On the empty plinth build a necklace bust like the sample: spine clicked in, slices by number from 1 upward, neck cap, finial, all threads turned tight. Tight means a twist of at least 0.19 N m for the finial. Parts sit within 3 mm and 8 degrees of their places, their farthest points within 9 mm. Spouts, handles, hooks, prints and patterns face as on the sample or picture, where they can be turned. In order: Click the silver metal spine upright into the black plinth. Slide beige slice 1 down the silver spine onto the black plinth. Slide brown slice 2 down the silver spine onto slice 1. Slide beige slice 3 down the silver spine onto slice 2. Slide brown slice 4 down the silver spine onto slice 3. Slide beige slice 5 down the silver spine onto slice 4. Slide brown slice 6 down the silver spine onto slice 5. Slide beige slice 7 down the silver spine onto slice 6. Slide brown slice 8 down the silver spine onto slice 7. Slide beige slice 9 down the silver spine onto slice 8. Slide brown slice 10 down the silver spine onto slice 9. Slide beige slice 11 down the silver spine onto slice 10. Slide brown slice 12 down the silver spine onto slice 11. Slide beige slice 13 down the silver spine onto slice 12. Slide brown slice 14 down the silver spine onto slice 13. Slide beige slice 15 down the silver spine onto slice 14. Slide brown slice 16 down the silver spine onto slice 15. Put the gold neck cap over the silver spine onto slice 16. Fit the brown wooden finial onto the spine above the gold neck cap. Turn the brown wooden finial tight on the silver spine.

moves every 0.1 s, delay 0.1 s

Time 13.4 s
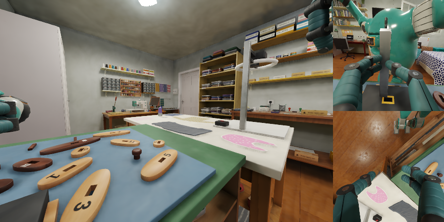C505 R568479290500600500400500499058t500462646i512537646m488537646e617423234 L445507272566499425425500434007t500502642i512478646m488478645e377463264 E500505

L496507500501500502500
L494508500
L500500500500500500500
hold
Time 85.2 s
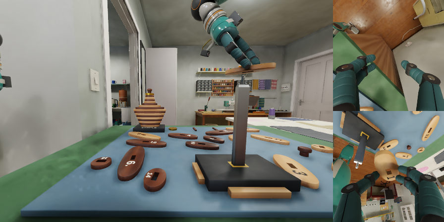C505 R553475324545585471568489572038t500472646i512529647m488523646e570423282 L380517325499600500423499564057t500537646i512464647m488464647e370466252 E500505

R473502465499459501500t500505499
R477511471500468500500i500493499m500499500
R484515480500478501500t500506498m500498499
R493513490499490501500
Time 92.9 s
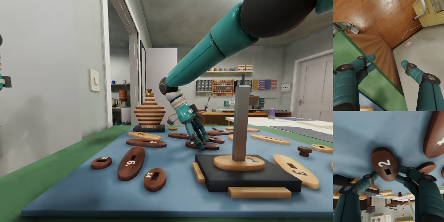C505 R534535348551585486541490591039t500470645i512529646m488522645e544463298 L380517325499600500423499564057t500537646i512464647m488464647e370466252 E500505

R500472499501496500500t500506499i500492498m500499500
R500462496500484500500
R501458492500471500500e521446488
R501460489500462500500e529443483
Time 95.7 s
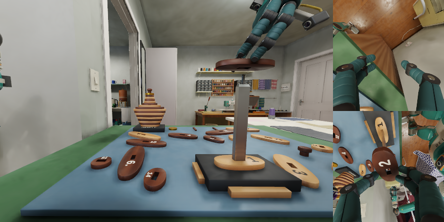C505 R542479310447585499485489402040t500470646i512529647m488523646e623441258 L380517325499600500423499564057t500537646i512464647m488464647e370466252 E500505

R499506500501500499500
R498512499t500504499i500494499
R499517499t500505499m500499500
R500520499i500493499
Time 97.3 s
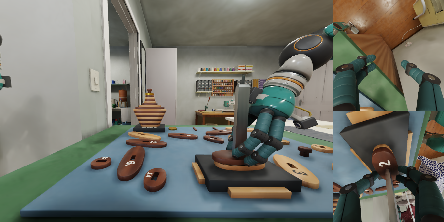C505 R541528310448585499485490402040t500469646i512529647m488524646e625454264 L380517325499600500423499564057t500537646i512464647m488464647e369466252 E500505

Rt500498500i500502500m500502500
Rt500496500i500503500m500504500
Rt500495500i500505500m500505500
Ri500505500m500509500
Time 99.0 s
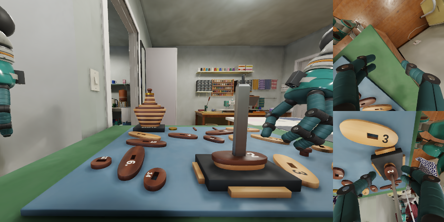C505 R566518310447585500485490402055t500464646i512536647m488535646e632453249 L408516312499600501423499564057t500537646i512464647m488464647e369464249 E500505

R541498500 L521501490
R528498501 L513499494
R518498501 L510500495
R511499500 L509500496
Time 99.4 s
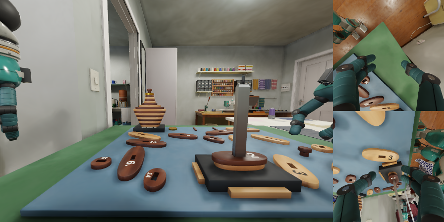C505 R582517310447585499485490402055t500464646i512536647m488535646e635453241 L417516308499600500423499564057t500537646i512464647m488464647e369464251 E500505

R506500500 L506500498
hold
hold
L499500500
B501500499
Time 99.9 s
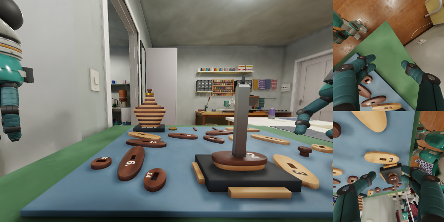C505 R584517310447585499485490402055t500464646i512536647m488535646e636453240 L419517307499600500423499564057t500537646i512464647m488464647e370464252 E500505

B506501490
B514502473
B524502455
B531503443
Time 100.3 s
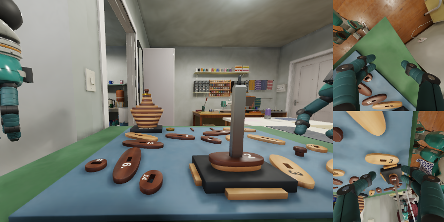C505 R584517310447585500485490402055t500464646i512536647m488535646e636453241 L419516307499600501423499564057t500537646i512464647m488464647e369464252 E500505

B534503439
B532503443
B526502454
B516502469
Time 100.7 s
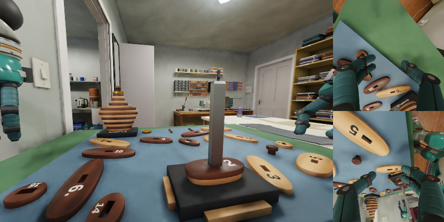C505 R584517310447585499485490402055t500464646i512536647m488535646e636453240 L419517307499600500423500564057t500537646i512464647m488464647e370464251 E500505

hold
hold
hold
hold
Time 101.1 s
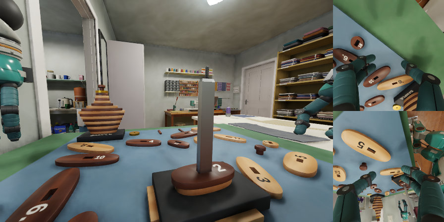C505 R584517310447585499485490402055t500464646i512536647m488535646e636453240 L419516307499600500423499564057t500537646i512464647m488464647e370464251 E500505

hold
hold
hold
R499500500500502500500t500499500m500501500
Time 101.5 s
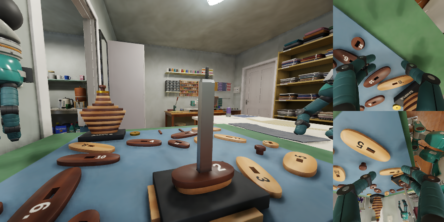C505 R584517310447585499485490402055t500464646i512536647m488535646e636453240 L419517307499600500423499564057t500537646i512464647m488464647e369464251 E500505

R493500503500512500500t500498500i500501500m500502500
R487500505500523500500
R482499506500531500500t500499500
R479499507501535500500
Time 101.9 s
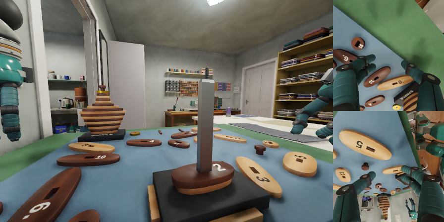C505 R581517311448585508469490406057t500462646i512536647m488536646e636453238 L419517307499600500423499564057t500537646i512464647m488464647e369464251 E500505

R479498508501534501500
R481498507500531501500
R483500506499530501500
R482500506500529501500
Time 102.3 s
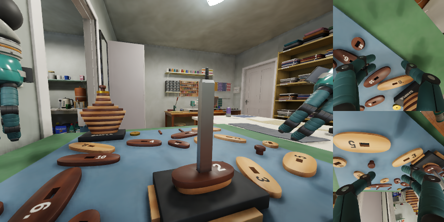C505 R573517315458585532428490431058t500462646i512536647m488537646e637453235 L419516307499600500423499564057t500537646i512464647m488464647e370464251 E500505

R482500506500529501500
R482500507499530501500
R481500508499531500500e489496534
R481500509500532500500e482495542
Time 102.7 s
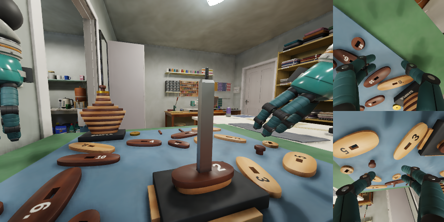C505 R566517318475585546406490468058t500462646i512536647m488537646e635452242 L419516307499600500423499564057t500537646i512464647m488464647e369464251 E500505

R480500509500534500500e477499549
R478501510500537501500e466504558
R474501513500543501500e452502566
R472501514499547501500
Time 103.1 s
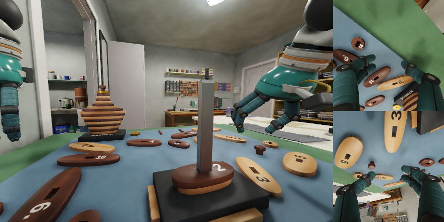C505 R558517322501585553402490517058t500462646i512536647m488537646e625452263 L419516307499600500423499564057t500537646i512464647m488464647e369464252 E500505

R470500514499549500500e433497558
R471501514500549499500e431497547
R472501515500548499500e432502537
R474502514500547500500e438505527
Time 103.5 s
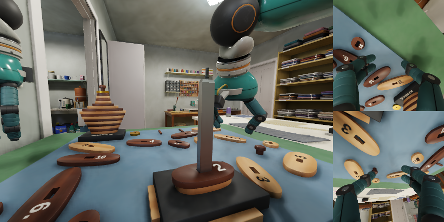C505 R547517328535585540437490577058t500462646i512536647m488537646e597451288 L419516307499600500423499564057t500537646i512464647m488464647e370464251 E500505

R476502512500547500500e439498518
R482501508500547500500e447493510
R491502502500548500500e460495505
R502503495500548500500e476496502
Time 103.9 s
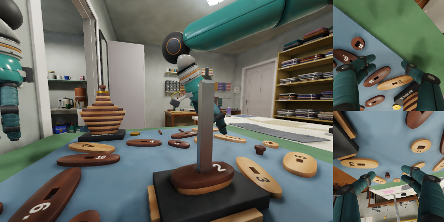C505 R537517332552585507501491600058t500462646i512536647m488537646e571451296 L419516307499600500423499564057t500537646i512464647m488464647e370464251 E500505

R510502489501548500500e496498500
R517504484500547500500e514504500
R520504481500547500500e527505498
R521503479500548500500e536503495
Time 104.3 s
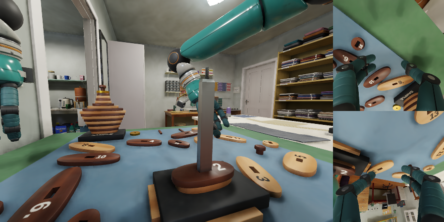C505 R540518327545585472565490575058t500462646i512536647m488537646e568451297 L419517307499600500423500564057t500537646i512464647m488464647e370464252 E500505

R522504478500548500500e543501491
R522505479499547499500e546501487
R521504479500546500500e550498481
R518510481500540500500e546499479
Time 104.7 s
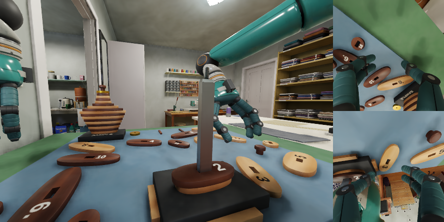C505 R548520318516585450598490515058t500462646i512536647m488537646e586451293 L419516307499600500423499564057t500537646i512464647m488464647e370464251 E500505

R514518485500531500500e535503483
R508518491499520500500
R503511496
hold
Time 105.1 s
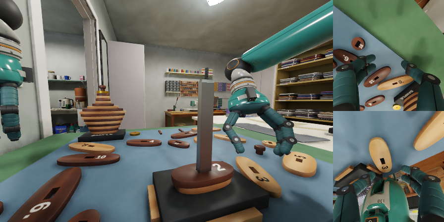C505 R553526311491585448594490468058t500462646i512536647m488537646e601452286 L419516307499600500423499564057t500537646i512464647m488464647e369464251 E500505

R500501500
hold
hold
R496507499500500501500
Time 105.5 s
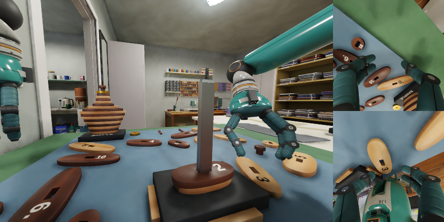C505 R554527311491585448594490467058t500462646i512536647m488537646e601453286 L419516307499600500423499564057t500537646i512464647m488464647e369464251 E500505

R491513498501500502500
R491516498
R494515499
R497514499500500501500
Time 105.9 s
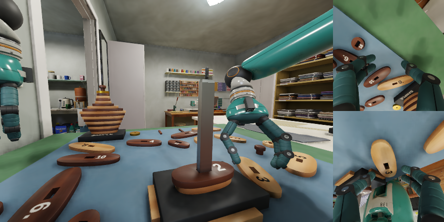C505 R551533310489585448594492467058t500462646i512536647m488537646e601455287 L419516307499600500423499564057t500537646i512464647m488464647e370464251 E500505

R499512499
hold
hold
R501502500
Rt500501500i500501500
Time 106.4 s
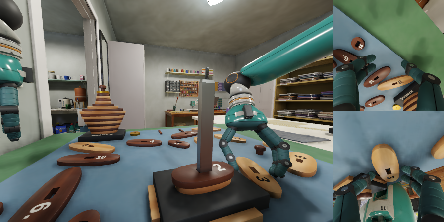C505 R550536310488585448594493467059t500461646i512536646m488537646e600457288 L419517307499600500423499564057t500537646i512464647m488464647e370464251 E500505

Ri500496500m500496500
R500502500500500498500i500488500m500488500
R500502500500500497500
Ri500493500m500494500
R501502500t500507500i500500499m500500499
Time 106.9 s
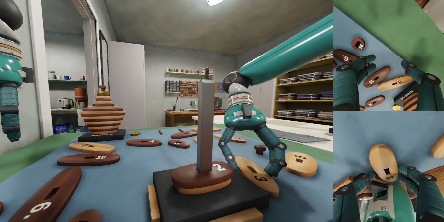C505 R550536310490585448594491467049t500462645i512528647m488527646e600457288 L419517307499600500423499564057t500537646i512464647m488464647e370464251 E500505

Rt500510499i500499499m500499499
Rt500509499i500500499
Ri500499500m500499500
hold
Rt500508499i500498500m500499500
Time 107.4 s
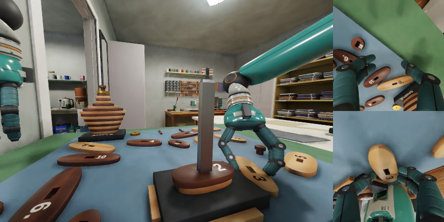C505 R550536310490585449594491467046t500465645i512528646m488526646e600457288 L419517307499600500423499564057t500537646i512464647m488464647e370464251 E500505

R503500499
R504496499499499499500
R507486501t500508499i500495499m500497500
R509474503500497499500i500492499
R506460502500488499500i500491498m500497500e495478496
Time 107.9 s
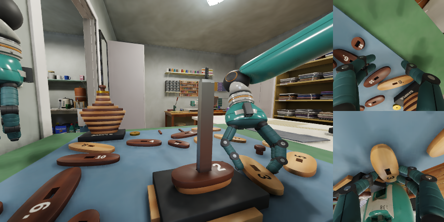C505 R551534310491585448594490468042t500469645i512530647m488525645e600456287 L419516307499600500423499564057t500537646i512464647m488464647e369464251 E500505

R499450500500477500500i500490498m500498500
R490444497500466500500m500498500
R484444494500458500500t500506499
R480442493500455500500e468472503
